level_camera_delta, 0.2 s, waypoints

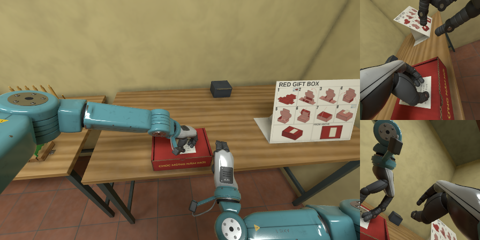R 124 409 301, 8 45 89, 9 -89 44, 10, tips 15 29 125, 15 65 126, 6 43 74. L 30 500 375, 1 100 1, -77 1 -64, 25, tips 15 -28 123, 21 -68 124, 4 -68 124. Base. Head 7 43. Camera 591, 0 68 74, 100 0 0

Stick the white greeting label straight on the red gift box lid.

R500500501500500500501t500500500i499500500m500500500 L498509498499500501489t501491499i499505499m500501500 B500500500 E500500
